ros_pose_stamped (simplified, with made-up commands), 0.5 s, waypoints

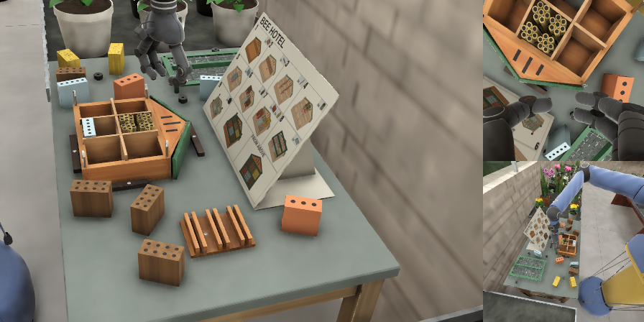R 682 -301 118, -1 -2 -100, -36 93 -2, 34, tips 0 -29 158, 15 27 160, -15 27 160. Base. Camera 282 -1409 754, 40 69 -60, 89 -45 7
pose: {position: {x: 0.6817, y: -0.3007, z: 0.1180}, orientation: {x: 0.182, y: -0.983, z: 0.009, w: 0.006}}
gripper: {position: 0.0341}
thumb: {thumb_x: 0.0000, thumb_y: -0.0293, thumb_z: 0.1580}
index: {index_x: 0.0152, index_y: 0.0273, index_z: 0.1600}
middle: {middle_x: -0.0152, middle_y: 0.0274, middle_z: 0.1603}
base: {forward: 0.0000, left: 0.0000, turn_left: 0.000}

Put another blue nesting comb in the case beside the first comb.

pose: {position: {x: 0.7978, y: -0.2592, z: 0.1134}, orientation: {x: -0.122, y: -0.992, z: 0.015, w: 0.005}}
gripper: {position: 0.0339}
thumb: {thumb_x: 0.0000, thumb_y: -0.0296, thumb_z: 0.1581}
index: {index_x: 0.0152, index_y: 0.0274, index_z: 0.1599}
middle: {middle_x: -0.0152, middle_y: 0.0274, middle_z: 0.1602}
base: {forward: 0.0001, left: 0.0000, turn_left: 0.000}
